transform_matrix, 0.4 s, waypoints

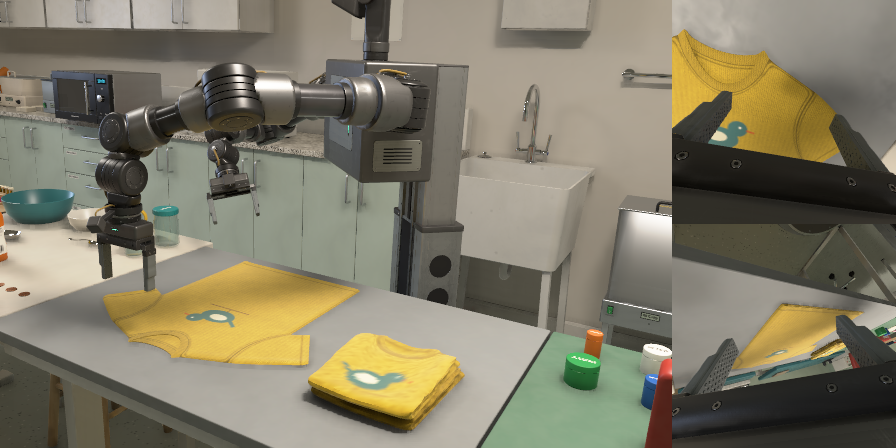R 372 -214 867, -10 68 -73, -98 4 18, 110. L 636 266 872, 0 0 -100, 71 -71 0, 110. Base. Camera 542 1486 1318, -25 -93 -27, -97 25 3
right matrix: -0.152 -0.983 -0.102 0.372 -0.732 0.042 0.680 -0.214 -0.664 0.178 -0.726 0.867; gripper: 0.110
left matrix: 0.707 0.708 0.001 0.636 0.708 -0.707 0.005 0.266 0.004 -0.002 -1.000 0.872; gripper: 0.110
base: 0.000 0.000 0.000

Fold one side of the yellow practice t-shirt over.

right matrix: 0.575 -0.773 -0.267 0.347 -0.518 -0.597 0.613 -0.073 -0.633 -0.215 -0.744 0.887
left matrix: 0.707 0.708 0.001 0.636 0.708 -0.707 0.004 0.267 0.003 -0.002 -1.000 0.873
base: 0.001 0.000 0.000
